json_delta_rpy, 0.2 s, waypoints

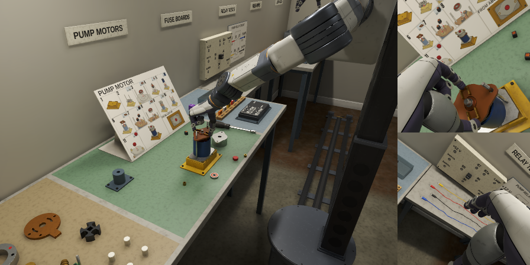R 305 -469 494, 0 0 -100, 100 0 0, 96, tips 15 -12 123, 21 106 124, 4 106 125, -13 107 122, -28 104 102. L 438 446 140, 2 -1 -100, -100 -2 -2, 34, tips 15 -13 125, 15 -79 125, 6 -45 63, -10 -42 56, -22 -42 51. Camera 5 1210 608, 44 -76 -48, -86 -51 0

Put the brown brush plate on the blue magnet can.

{"right": {"position": {"x": -0.4, "y": -0.5, "z": -0.1}}, "left": {"position": {"x": 0.0, "y": 0.0, "z": -11.0}, "rotation": {"roll": 0.1, "pitch": 0.0, "yaw": 0.0}, "grip": 0.19, "thumb": {"thumb_x": 0.7, "thumb_y": -16.6, "thumb_z": -2.1}, "index": {"index_x": 1.6, "index_y": 16.6, "index_z": -2.7}, "middle": {"middle_x": 0.0, "middle_y": 0.0, "middle_z": -0.1}, "ring": {"ring_x": -0.2, "ring_y": -0.2, "ring_z": -0.1}, "little": {"little_x": 0.4, "little_y": 0.0, "little_z": -0.2}}}
